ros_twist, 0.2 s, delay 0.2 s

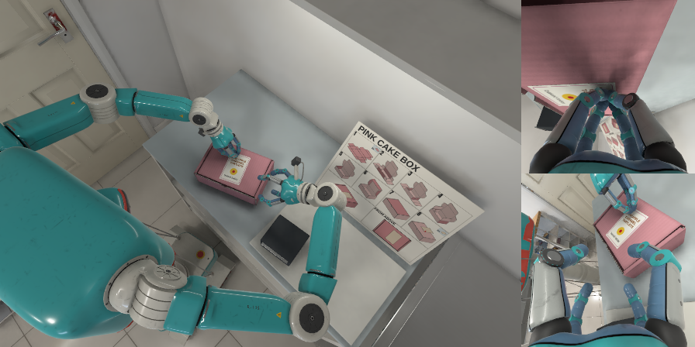R 424 -303 1040, -6 84 -54, 9 -53 -84, 70, tips 0 -42 123, 41 0 123, 0 42 123, -41 0 123. L 504 -117 938, 5 -48 -88, 65 68 -33, 0, tips 0 4 124, 6 0 124, 0 -6 123, -7 0 124. Base. Camera 115 -464 1886, 36 22 -91, 53 -85 0

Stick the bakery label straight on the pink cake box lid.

right_twist: {linear: {x: 0.002, y: 0.000, z: -0.001}, angular: {x: 0.00, y: 0.00, z: 0.00}}
right_gripper: {position: 0.070}
right_thumb: {thumb_x: 0.000, thumb_y: 0.000, thumb_z: 0.000}
right_index: {index_x: 0.000, index_y: 0.000, index_z: 0.000}
right_middle: {middle_x: 0.000, middle_y: 0.000, middle_z: 0.000}
right_ring: {ring_x: 0.000, ring_y: 0.000, ring_z: 0.000}
left_twist: {linear: {x: -0.007, y: 0.007, z: 0.082}, angular: {x: 0.00, y: 0.00, z: 0.00}}
left_gripper: {position: 0.021}
left_thumb: {thumb_x: 0.000, thumb_y: 0.152, thumb_z: 0.040}
left_index: {index_x: 0.162, index_y: 0.000, index_z: 0.051}
left_middle: {middle_x: 0.000, middle_y: -0.157, middle_z: 0.050}
left_ring: {ring_x: -0.160, ring_y: 0.000, ring_z: 0.052}
cmd_vel: {linear: {x: 0.000, y: 0.000}, angular: {z: 0.00}}
